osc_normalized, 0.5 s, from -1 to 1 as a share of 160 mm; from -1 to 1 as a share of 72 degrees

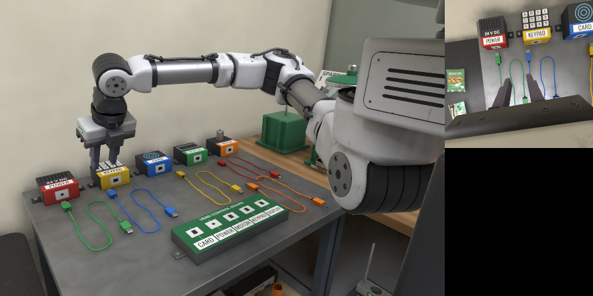R 755 201 990, 40 3 -92, 10 -99 1, 32. Base. Camera 75 409 1286, 72 -59 -36, -62 -78 3

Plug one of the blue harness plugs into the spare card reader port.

[0.397, 0.454, -0.373, 0.001, -0.018, 0.007, 0.42, 0.000, 0.000, 0.000]
